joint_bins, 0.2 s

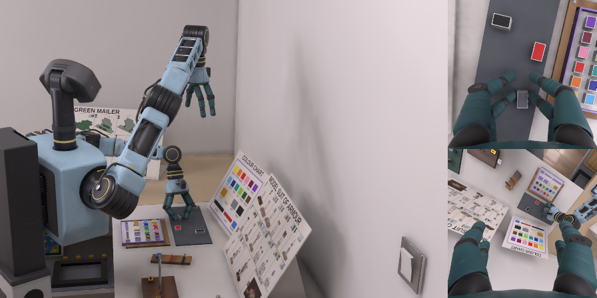R joints 142 -7 -125 32 -30 116 127, 473 -33 464, 0 0 -100, 0 100 0, 112, tips 19 -66 131, 19 66 131, -19 66 131, -19 -66 131. L joints 74 36 -83 78 97 -76 21, 525 124 27, -10 -34 -93, -96 29 0, 20, tips 19 18 131, 19 -19 131, -19 -19 131, -19 19 131. Torso joints 643. Base. Camera -627 -1516 931, 60 73 -31, 78 -63 2

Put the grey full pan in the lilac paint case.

128 128 128 127 128 128 128 255 128 128 128 128 128 128 128 128 128 128 128 128 128 128 128 128 128 128 128 36 128 128 127 128 129 127 128 129 127 128 127 127 128 128 128 128
